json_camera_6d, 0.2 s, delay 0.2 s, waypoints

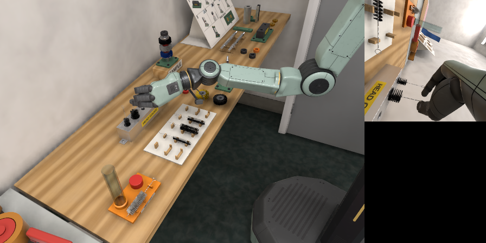R -156 -77 926, -89 6 46, -38 46 -80, 4, tips 20 39 148, 21 73 150, 8 52 89, -13 48 79. Base. Camera 684, -7 -74 -67
{"arm": {"position": [-0.156, -0.077, 0.926], "rotation": [0.258, 0.884, 0.389, -0.381, 0.463, -0.800], "gripper": 0.004, "thumb": [0.020, 0.039, 0.148], "index": [0.021, 0.073, 0.150], "middle": [0.008, 0.052, 0.089], "ring": [-0.013, 0.048, 0.079]}, "base": [0.000, 0.000, 0.000]}

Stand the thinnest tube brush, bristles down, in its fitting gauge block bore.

{"arm": {"position": [-0.125, -0.070, 0.917], "rotation": [0.452, 0.861, 0.235, -0.444, 0.445, -0.778], "gripper": 0.003, "thumb": [0.019, 0.040, 0.148], "index": [0.021, 0.073, 0.150], "middle": [0.008, 0.052, 0.090], "ring": [-0.013, 0.048, 0.079]}, "base": [0.001, 0.000, 0.000]}
